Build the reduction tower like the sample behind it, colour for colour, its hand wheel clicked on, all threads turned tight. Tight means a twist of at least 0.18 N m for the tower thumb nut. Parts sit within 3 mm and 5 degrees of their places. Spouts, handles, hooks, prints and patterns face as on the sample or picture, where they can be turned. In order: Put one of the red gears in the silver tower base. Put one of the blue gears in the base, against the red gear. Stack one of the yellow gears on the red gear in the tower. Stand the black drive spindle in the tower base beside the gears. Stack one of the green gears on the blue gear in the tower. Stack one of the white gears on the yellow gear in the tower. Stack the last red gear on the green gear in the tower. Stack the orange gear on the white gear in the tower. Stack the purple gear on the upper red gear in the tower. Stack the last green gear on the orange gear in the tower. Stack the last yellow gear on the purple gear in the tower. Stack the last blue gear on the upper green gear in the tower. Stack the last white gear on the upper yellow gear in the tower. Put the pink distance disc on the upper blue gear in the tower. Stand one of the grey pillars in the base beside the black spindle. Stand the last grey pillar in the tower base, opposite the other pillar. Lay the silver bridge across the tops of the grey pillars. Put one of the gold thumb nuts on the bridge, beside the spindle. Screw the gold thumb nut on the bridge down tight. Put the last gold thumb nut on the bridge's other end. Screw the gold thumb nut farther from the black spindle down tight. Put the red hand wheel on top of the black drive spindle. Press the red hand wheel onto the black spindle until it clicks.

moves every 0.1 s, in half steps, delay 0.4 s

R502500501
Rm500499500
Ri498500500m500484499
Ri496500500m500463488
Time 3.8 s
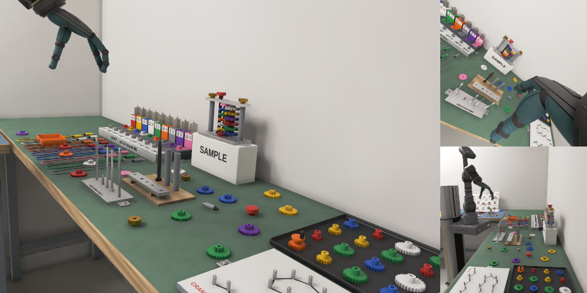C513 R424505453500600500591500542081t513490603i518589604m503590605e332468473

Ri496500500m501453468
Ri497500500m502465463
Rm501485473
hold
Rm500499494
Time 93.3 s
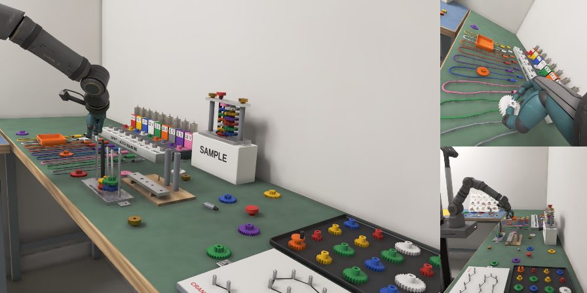C513 R409559523479598502507500600006t514525590i515551592m506537556e360480461

R566458370500528500500
R564470378500526500500
R558482388500524500500
R549492406500520500500
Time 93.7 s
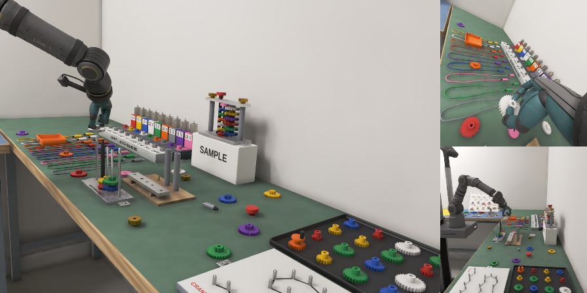C513 R418548504479598505523500597006t514525591i515551592m506537556e356476454

R539500426500516500500
R526512450499514502500e514508498
R517524468499512502500
R507526486498508499500
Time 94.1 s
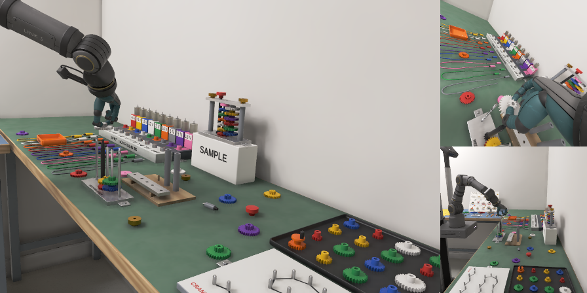C513 R429543483480598509539499592006t514525591i515551592m506537556e357475448

R504522493
R501512498498502499500
R502506501500502500500
hold
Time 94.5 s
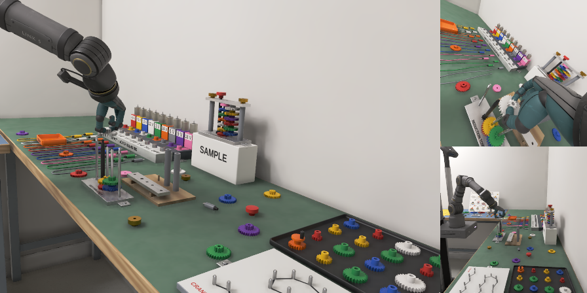C513 R434546474480597510546500589006t514525591i515551592m506537556e359477447

hold
R500500500
hold
hold
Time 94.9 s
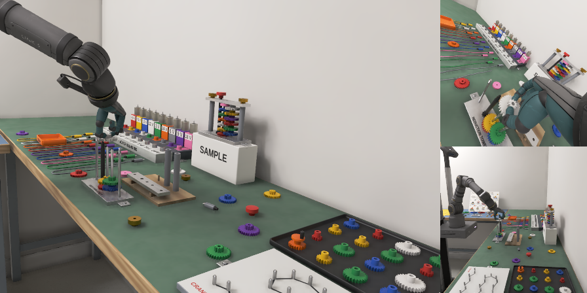C513 R434548473481598510548500588006t514525591i515551592m506537556e360477447

R500502500498502499500
R500504500497502496500
R498506499497504494500
R498506499497504494500
R498508499498504495500
R500510500
R502512501
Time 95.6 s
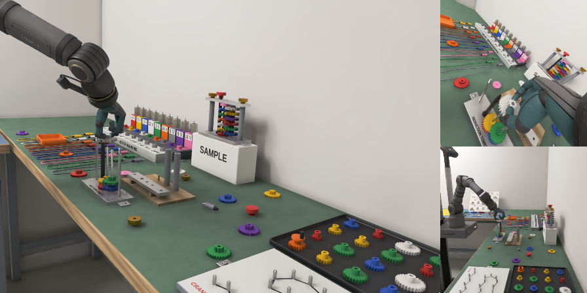C513 R434549473482598510549500587006t514525591i515551592m506537556e359477447

R502512501
R500512500
R500512500
R500512500
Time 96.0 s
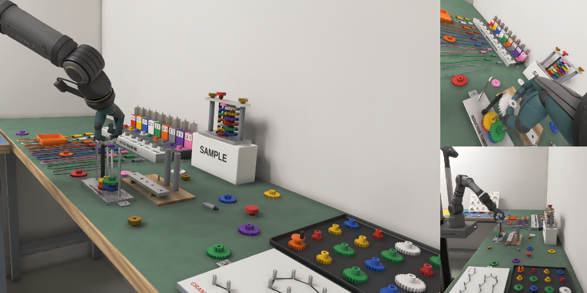C513 R434550473486599509551500586006t514525591i515551592m506537556e358476447

R502512501
R502510501
hold
R500502500
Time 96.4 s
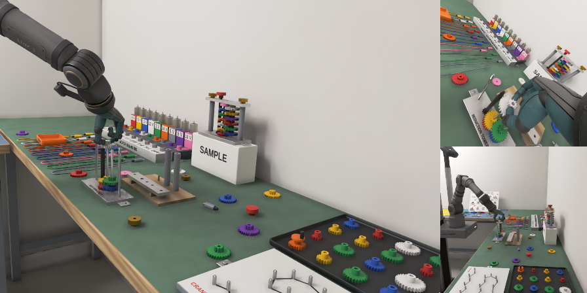C513 R434552473485599509551500586006t514525591i515551592m506537556e358476447

hold
hold
R500510500
R500524500
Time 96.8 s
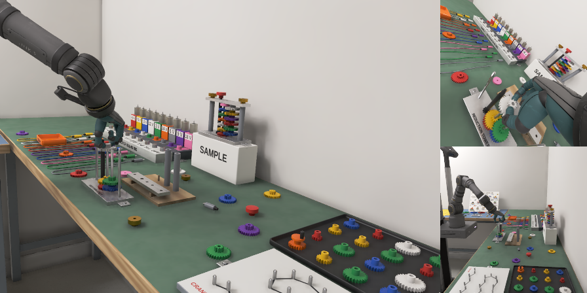C513 R434554473486599509551500586006t514525591i515551592m506537556e359476447

R500546500
R500564500
R500566500
R500558500
